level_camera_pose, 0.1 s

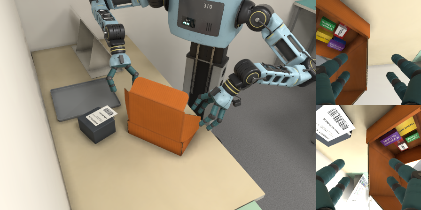R -114 648 871, 19 80 -57, 95 1 33, 74, tips 19 -48 130, 19 43 131, -19 42 131, -19 -43 131. L 181 649 705, -59 80 -14, 22 -1 -98, 74, tips 18 47 131, 19 -43 132, -19 -42 132, -19 42 132. Base. Camera 858, 2 65 76, 100 -3 0
R471662468519580443595501533074t500500500i500500500m500500500r500500500 L545662426441580486522499402074t500500500i500500500m500500500r500500500 B500500500

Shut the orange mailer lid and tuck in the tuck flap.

R466654470531583454594479526085t500497500i500507499m500508500r500493499 L550654423444583503527521406084t500504500i500493500m500492500r500508499
